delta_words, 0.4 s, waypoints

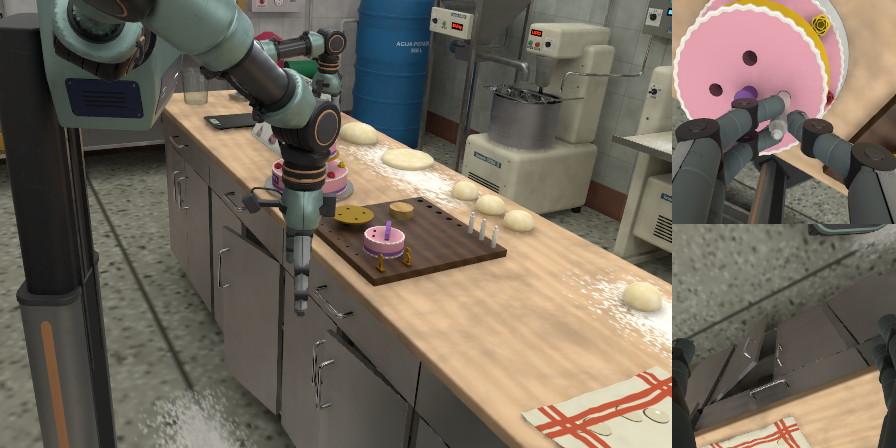R -27 460 815, 0 100 0, -8 0 100, 126, tips 0 -75 146, 12 74 147, -12 74 147. L -9 504 1838, -4 100 5, 85 6 -52, 0, tips 0 9 145, 12 -8 147, -12 -8 146. Base. Camera 727, 2 41 91, 100 -6 0

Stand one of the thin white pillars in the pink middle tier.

R right 0 L down 7 near 1t500491496i500507497m500506498
